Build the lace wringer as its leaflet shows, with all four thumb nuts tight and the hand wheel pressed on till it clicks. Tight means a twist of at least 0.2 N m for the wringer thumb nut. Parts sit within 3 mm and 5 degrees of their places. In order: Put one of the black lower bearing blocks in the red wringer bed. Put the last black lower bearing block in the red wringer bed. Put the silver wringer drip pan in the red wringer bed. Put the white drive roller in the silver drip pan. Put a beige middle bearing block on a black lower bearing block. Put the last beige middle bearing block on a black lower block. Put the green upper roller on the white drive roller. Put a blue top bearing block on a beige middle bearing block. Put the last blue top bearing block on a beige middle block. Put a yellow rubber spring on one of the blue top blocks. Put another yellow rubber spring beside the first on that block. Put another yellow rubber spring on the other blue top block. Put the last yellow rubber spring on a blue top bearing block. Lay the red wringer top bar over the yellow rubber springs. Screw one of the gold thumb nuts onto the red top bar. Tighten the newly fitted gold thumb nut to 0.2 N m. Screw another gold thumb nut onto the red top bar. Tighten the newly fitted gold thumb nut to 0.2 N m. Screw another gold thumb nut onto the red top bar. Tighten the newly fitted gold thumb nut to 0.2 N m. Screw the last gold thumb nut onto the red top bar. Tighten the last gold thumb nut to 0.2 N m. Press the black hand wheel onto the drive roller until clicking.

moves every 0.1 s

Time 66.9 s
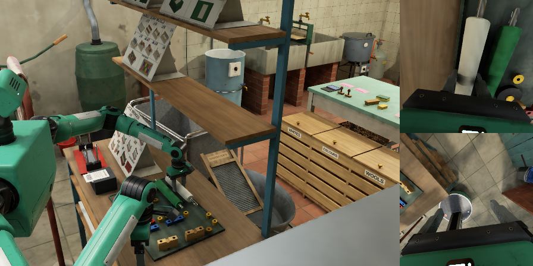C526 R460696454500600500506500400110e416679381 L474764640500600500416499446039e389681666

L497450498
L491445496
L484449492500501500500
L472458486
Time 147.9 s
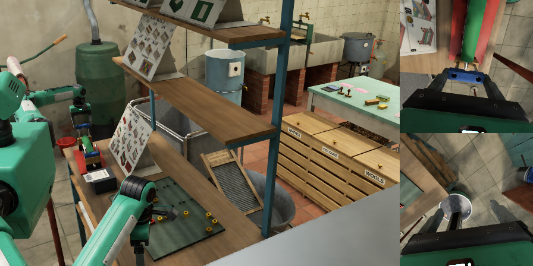C526 R459695454500600500506500400110e416680381 L329733749500600500409500458079e292665665

L499504499
hold
hold
hold
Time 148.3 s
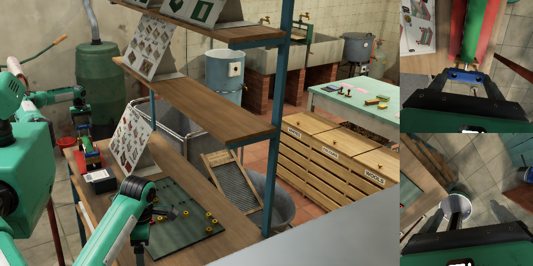C526 R459695454500600500506500400110e416680381 L329735749500600500409500458079e292665665

L499511499
L499524499
L499527499
L499524500
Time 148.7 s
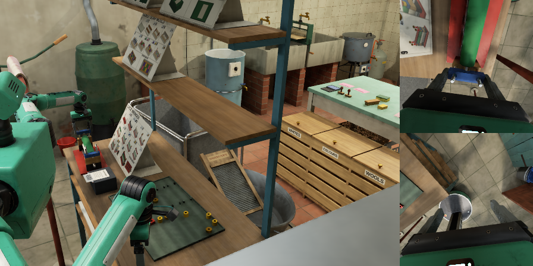C526 R459696454500600500506500400110e416680381 L329742749500600499409500458079e293668666

L499517499
L498509499
L498503499
hold
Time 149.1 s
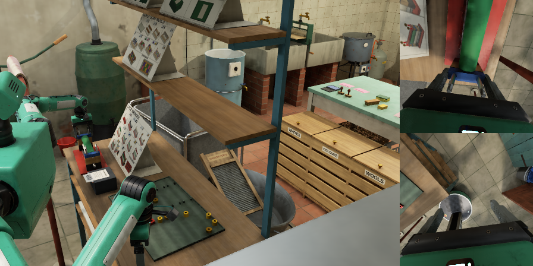C526 R460695454500600500506500400110e416680381 L329749749500600500409500458079e294670666

hold
L499500499500500500514
L499500499500500500512
hold
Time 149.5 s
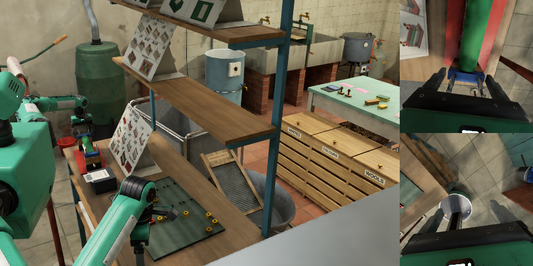C526 R459696454500600500506500400110e416680381 L329749749500600500409500458093e294670666

hold
L499496498
L499485499
L499471499
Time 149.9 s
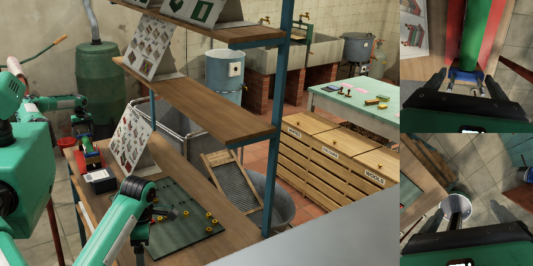C526 R460695454500600500506500400110e416680381 L329746749500600500409500458091e294669666

L500458498e493490496
L502452495500499500500e492487495
L512461482500496500500
L523476468500493500460
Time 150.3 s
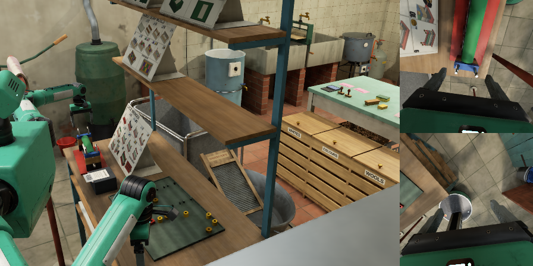C526 R459695454500600500506500400110e416679381 L331728746500600500410500456091e289663663

L529490459500492500460
L532498455500491500460
L533501454499491499473
L533501455499491499500
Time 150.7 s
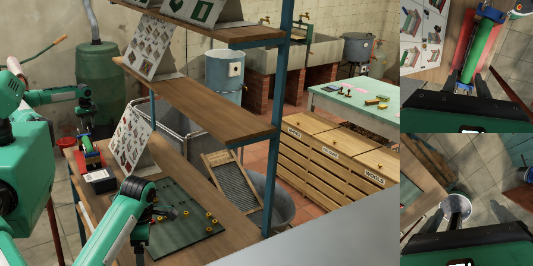C526 R460696454500600500506500400110e416679381 L345726727500600500417500444036e283660659

L533502455499491500500e496501497
L533502455499491500500e500503500
L534501454499491500500e504501503
L534501454500491499500e507500505
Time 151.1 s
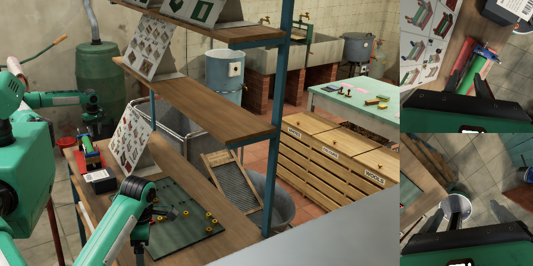C526 R459696454500600500506500400110e416679381 L360727708499600500425500433036e283661659

L533502454500491499500e509500506
L532502455499491500500e512502509
L532502455499491500500
L533503456500491499500
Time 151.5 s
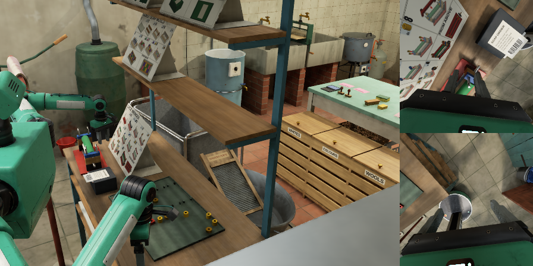C526 R460695454500600500506500400110e416679381 L376728689500600500436500424036e288661662

L532506455500491500500
L532506456499491500500e527504516
L532508456499491500500e532506517
L531508457500492500500e535504517
